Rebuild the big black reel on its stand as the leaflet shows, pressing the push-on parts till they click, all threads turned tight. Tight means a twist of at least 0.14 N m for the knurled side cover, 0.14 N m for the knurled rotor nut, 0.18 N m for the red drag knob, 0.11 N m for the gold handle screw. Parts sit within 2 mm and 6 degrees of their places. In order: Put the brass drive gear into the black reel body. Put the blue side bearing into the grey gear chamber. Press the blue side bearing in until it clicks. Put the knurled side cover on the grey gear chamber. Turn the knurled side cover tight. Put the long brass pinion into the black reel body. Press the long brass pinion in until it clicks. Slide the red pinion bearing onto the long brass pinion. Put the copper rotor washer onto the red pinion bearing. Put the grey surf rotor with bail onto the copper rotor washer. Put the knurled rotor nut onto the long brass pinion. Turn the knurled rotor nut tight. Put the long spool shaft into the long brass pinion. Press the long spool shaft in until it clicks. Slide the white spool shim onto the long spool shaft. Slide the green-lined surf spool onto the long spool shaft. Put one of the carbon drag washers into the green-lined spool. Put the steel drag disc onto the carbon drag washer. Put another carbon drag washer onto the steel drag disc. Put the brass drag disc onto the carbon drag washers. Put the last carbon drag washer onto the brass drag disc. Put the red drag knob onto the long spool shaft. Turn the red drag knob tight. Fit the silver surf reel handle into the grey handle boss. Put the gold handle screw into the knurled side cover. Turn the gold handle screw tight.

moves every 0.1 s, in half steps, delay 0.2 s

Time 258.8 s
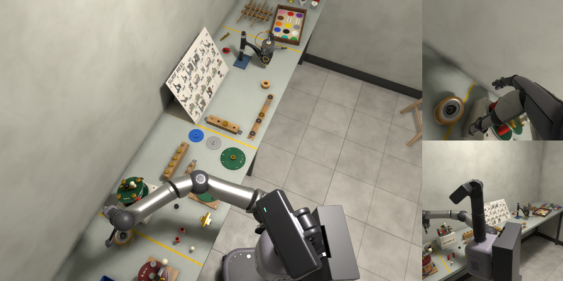C560 R407827349501600500424501565080t513490603i520589604m505589605r492534555e489791375

R504630497e492562503
R503606499
R503578499
R503544499
hold
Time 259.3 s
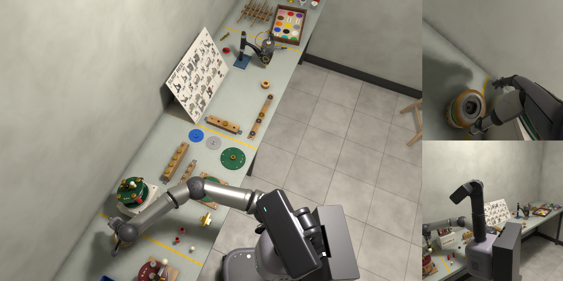C560 R406854347500600500424500565080t513490603i520589604m505589605r492534555e487802374

hold
hold
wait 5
R504496500
hold
hold
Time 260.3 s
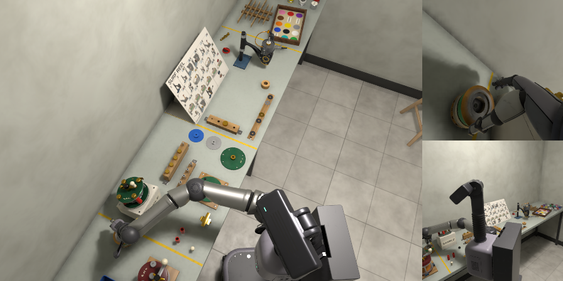C560 R406860348500600500424500565080t513490603i520589604m505589605r492534555e487805374

hold
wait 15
R505506491
R505514485
R506524483
R504526488
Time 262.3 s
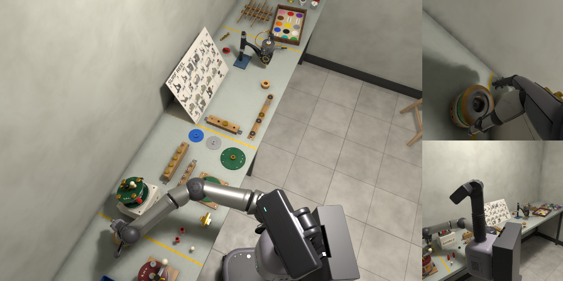C560 R406860347500600500424500565080t513490603i520589604m505589605r492534555e487805375

R503520495
hold
hold
hold
Rt500508501i500494501m500496500
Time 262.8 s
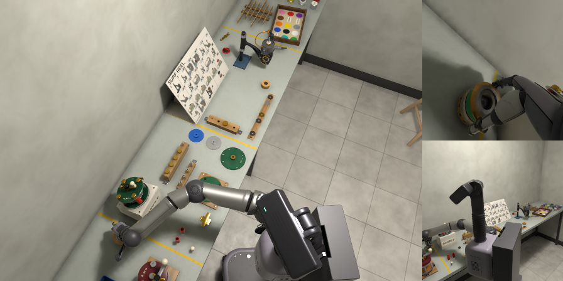C560 R407864346500600500424500565080t513490603i520589604m505589605r492534555e487807373

Rt500509501i500491501m500495500
Rt500508501
Rt500501501i500499501m500495500
Rm500495500
R504498497t500506501i500495501m500499500
Rt500516501i500490501m500496500r500500499
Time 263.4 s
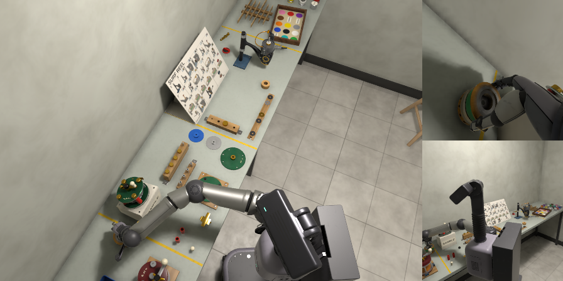C560 R407864346500600500424500565078t513494604i520585605m505584605r492534555e487807373

Rt500524501i500487501m500492500r500500497
Rt501526500i499486501m500489500
hold
Ri499485501r500500498
Rt501524501r500500498
hold
